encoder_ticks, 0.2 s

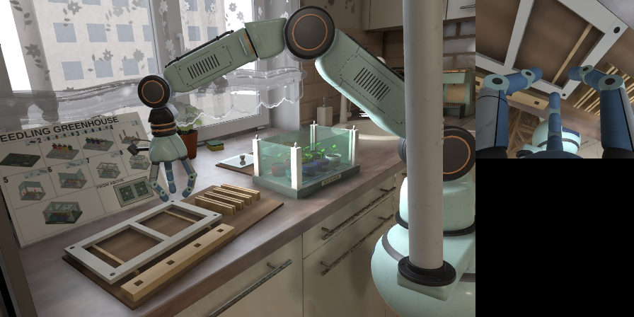R joints -43 37 71 -5 70 128, 436 402 100, -1 -2 -100, 12 -99 2, 40, tips 0 -28 146, 25 14 146, -24 14 146. Torso joints 304. Base. Camera -236 773 397, 72 -63 -28, -67 -74 -7
1557,2467,2851,1992,2842,3504,40,0,-28,146,25,14,146,-24,14,146,304,0,0,2048

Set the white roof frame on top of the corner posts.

1529,2544,2745,1999,2862,3516,40,0,-28,146,24,15,146,-25,14,146,304,0,0,2048
